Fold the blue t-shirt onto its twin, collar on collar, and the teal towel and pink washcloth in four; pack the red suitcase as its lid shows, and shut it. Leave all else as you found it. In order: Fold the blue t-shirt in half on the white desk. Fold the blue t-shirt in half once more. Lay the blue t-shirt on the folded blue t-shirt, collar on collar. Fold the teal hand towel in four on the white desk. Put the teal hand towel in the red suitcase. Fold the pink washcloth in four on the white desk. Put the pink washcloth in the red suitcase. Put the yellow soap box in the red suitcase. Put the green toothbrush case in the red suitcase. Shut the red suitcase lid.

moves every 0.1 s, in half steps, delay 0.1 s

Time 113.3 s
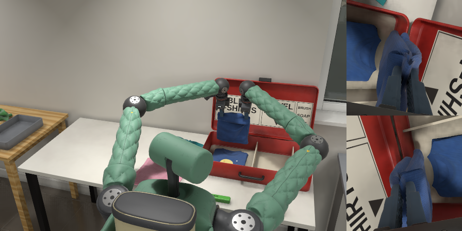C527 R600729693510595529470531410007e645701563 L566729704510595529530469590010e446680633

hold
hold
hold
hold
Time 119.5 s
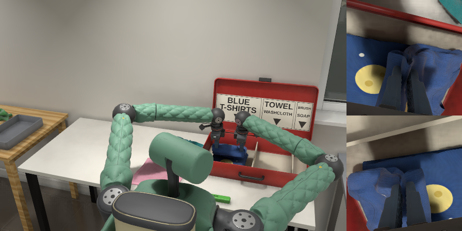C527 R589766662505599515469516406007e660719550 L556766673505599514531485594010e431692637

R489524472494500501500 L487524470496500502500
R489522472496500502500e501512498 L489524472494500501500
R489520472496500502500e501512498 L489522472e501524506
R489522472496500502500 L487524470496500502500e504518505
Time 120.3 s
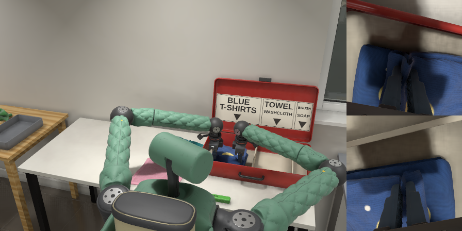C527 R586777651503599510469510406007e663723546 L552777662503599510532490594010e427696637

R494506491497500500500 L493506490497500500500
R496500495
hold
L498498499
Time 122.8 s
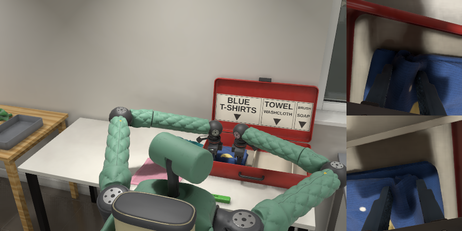C527 R584778647502600509469509406042e664724545 L551778658503600509532491594042e426696637

R496496489500500500508 L496496489500500500508
R496496489 L496496489
R496494489501500498506 L496496489500500500506
R494494491 L494496491
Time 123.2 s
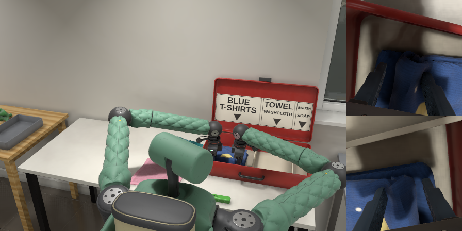C527 R584778645502600509469509406056e665724544 L550778656503600509532491594056e425696637

R494496491 L494494491
hold
L498496496
hold
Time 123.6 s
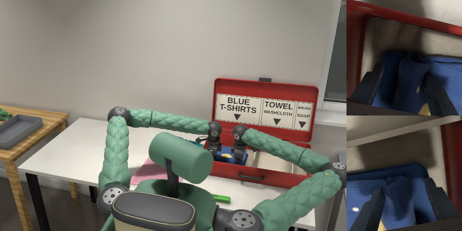C527 R584777644503600509469510406056e665724544 L549777655503600509532491594056e425696637

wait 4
R497496500
L498498499
hold
hold
hold
R498478499497500500500 L498478499e506496499
R497458500 L497458500498500499500e510486497
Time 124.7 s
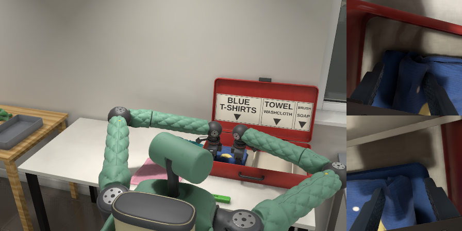C527 R583777644503600509469509406056e665723544 L549777655503600509532491594056e425695637

R499432502497500500500 L499430502497500500500
R499418502496500502484e486466515 L495418504496500502484
R499414504494500501500 L483414512497500500500e495478494
R500422507494500501500 L468422523496498499500e480480493
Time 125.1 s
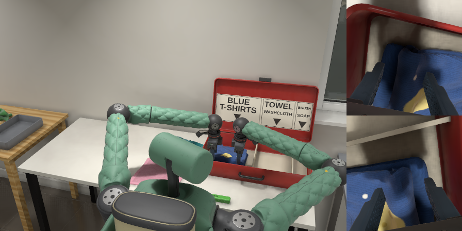C527 R584764644502600506469506405056e663716545 L549764656502600507532493595046e423689635

R499436512 L449434534496498499500
R497456510497500500500 L434458538496500502500
R496466512497500500500 L426468545
R497470510497500500500 L424470545497500500500e453506492
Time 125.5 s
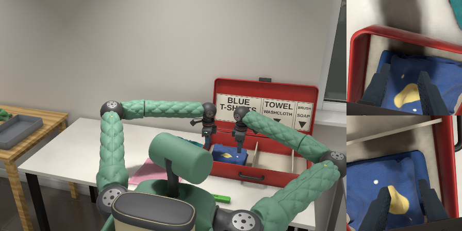C527 R584752647501600503469504405040e661711547 L539752663502600504531496595040e413687633

R497472510497500500500 L421472546497500500500e452506491
R499472512 L423472542497500500500e460508493
R498474513499500502500 L426476542499500502500e462512494
R498474513497500500500 L422476547499500502500e463510492
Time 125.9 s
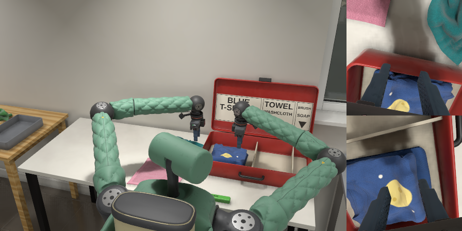C527 R584747650501600502469502405040e659708550 L523747673501600502531498595040e401686630

R498474513497500500500 L425480544497500500500e468510493
R496474515497500500496 L421482546497500500496
R497474518 L420490543
R494474521 L422496541
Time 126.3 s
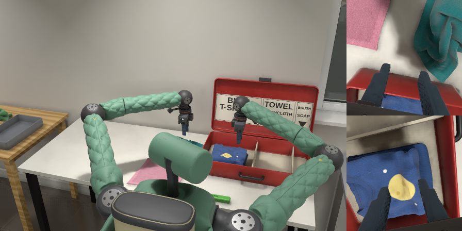C527 R583742653500600499469499405036e656706553 L507743683501600500532499595040e391688627

R496474525 L421506538e470516493
R495474526 L421512538
R494474528 L422514537
R493474530 L421516536
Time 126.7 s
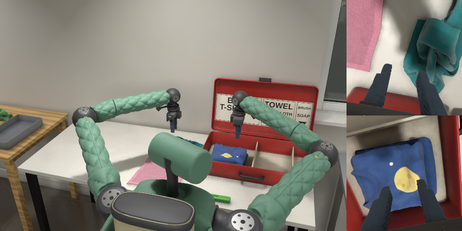C527 R582737659500600499469499405036e652704557 L490746691501600500532500595036e381692623

R493474530 L422520534e475520494
R493476530 L424520535
R495480524 L438512529
R498484516 L456510519
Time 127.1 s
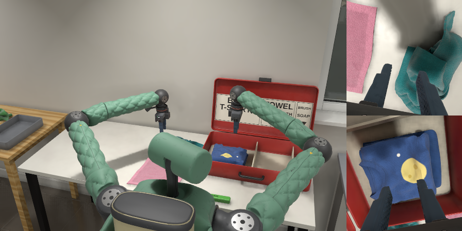C527 R580733665500600499469499405036e647702562 L474750699501600500532499595036e373695620

R500490507 L478504509500500503500
R503494500
hold
hold
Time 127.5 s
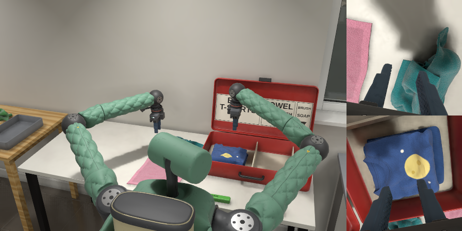C527 R580731667500600499469499405036e646701562 L470752701500600500532500595036e372696620

hold
hold
hold
L502494497
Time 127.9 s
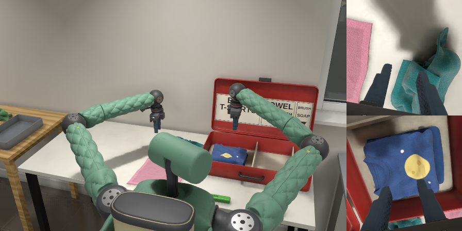C527 R580731667500600499469499405036e646701562 L470752701500600500532500595036e372696620

R505498496 L505494496
hold
hold
hold
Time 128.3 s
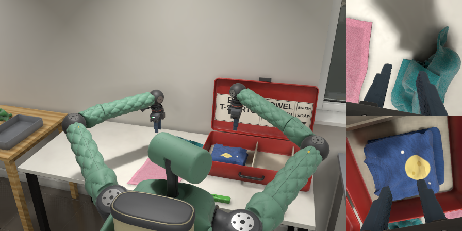C527 R580732667500600499469499405036e647702562 L470751701500600500532500595036e372696620

R498506493500500500522
R492516487
R489530482
R484538478
R481544478e502526504
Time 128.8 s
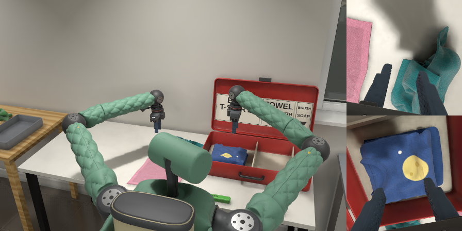C527 R579736665500600499469499405058e648705561 L470751701500600500532500595036e372696620

R480544477e502526504
R482544477e502528504
R482544477e503532502
R482544477502500501500e502532504
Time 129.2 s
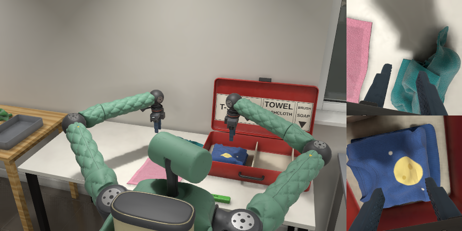C527 R574746661500600499469500405058e650709560 L470751701500600500532500595036e372696620

R482542477e498526506
R481546478
R483544480
R484546481
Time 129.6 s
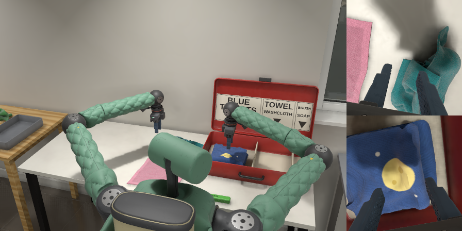C527 R570756656500600500469500405058e651713560 L470751701500600500532500595036e372696620

R488546483
R491550486
R494550491
R495550494e493526510
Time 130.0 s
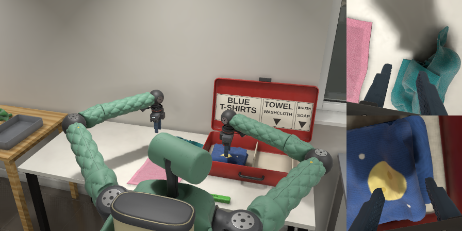C527 R568766654500600500469500405058e652719559 L470751701500600500532500595036e372696620

R496548495
R498538496
R500528497
R500514497
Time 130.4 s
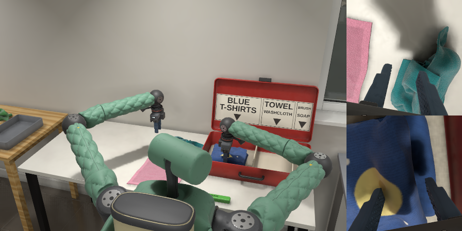C527 R567776653500600500469500405058e652723559 L470751701500600500532500595036e372696620

hold
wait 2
R501496498500500500492
R503496500500500500484
R503498502
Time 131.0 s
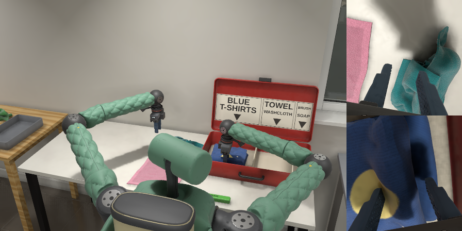C527 R567777653500600500469500405058e652723560 L470751701500600500532500595036e372696620

R503498502500500500479
hold
R502496501500500500491
hold
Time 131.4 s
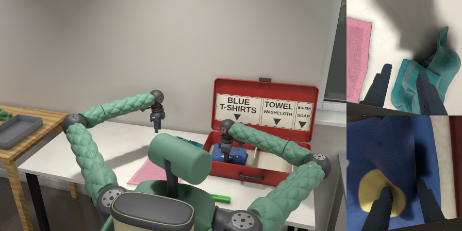C527 R567777654500600500469500405026e652723560 L470751701500600500532500595036e372696620

R502498501500500500492
R502498501
R502498501502500501491
R502496501502500501491
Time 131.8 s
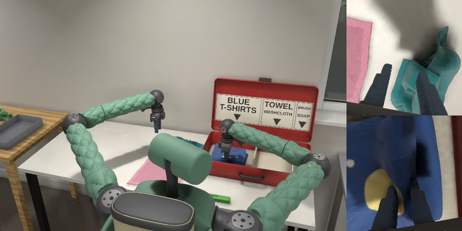C527 R568777655500600500468500405011e652723560 L470751701500600500532500595036e372696620

R503498500500500500495
R501498498500500500495
R501498498
hold
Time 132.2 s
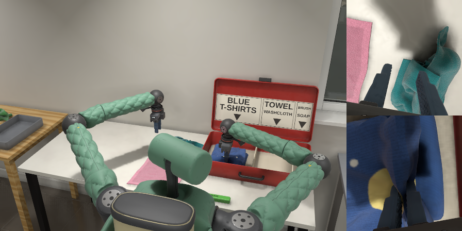C527 R568777655500600500468500405008e652723560 L470751701500600500532500595036e372696620

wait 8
R500490497493500502500
R500482497488500503500
R500474497481500506500
R501468496476500509500
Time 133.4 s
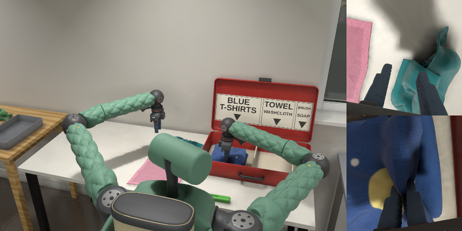C527 R568775655498600495469494405008e650723562 L470751701500600500532500595036e372696620

R501464496473500510500
R501464496473500510500e470496530
R500468497477500508500
R501476498484500505500
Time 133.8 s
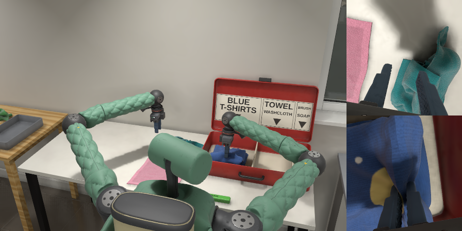C527 R568769655492597476470475408008e646721566 L470751701500600500532500595036e372694620

R501490496490500503500
hold
hold
hold
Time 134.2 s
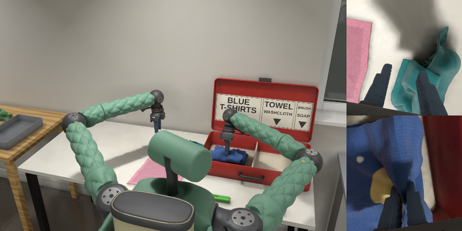C527 R568767655490595470470469410008e645721567 L470751701500600500532500595036e372695620

hold
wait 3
R499496494500500500512
R497494490500500500526
R497492488
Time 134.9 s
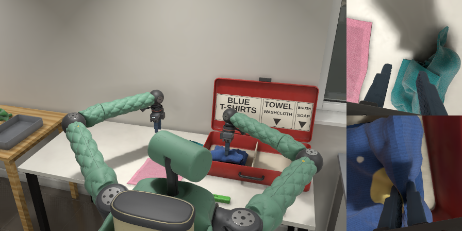C527 R567767655490595470470469410015e645721567 L470751701500600500532500595036e372695620

R497492488500500500525
R498492489
R498492489500500500514
R498492489
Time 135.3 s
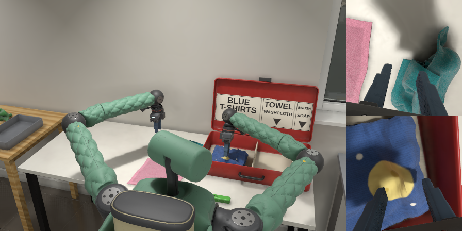C527 R567766653490595470470469410059e646721566 L470751701500600500532500595036e372695620

R498492489
R499494492
hold
hold
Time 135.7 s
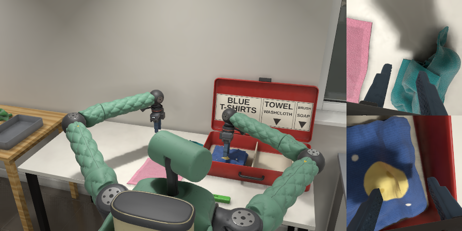C527 R566765651490595470470469410064e647720565 L470751701500600500532500595036e372695620

hold
hold
R500482507506500499486 Le514516508
R496464519512500497500
R488444536520500493500
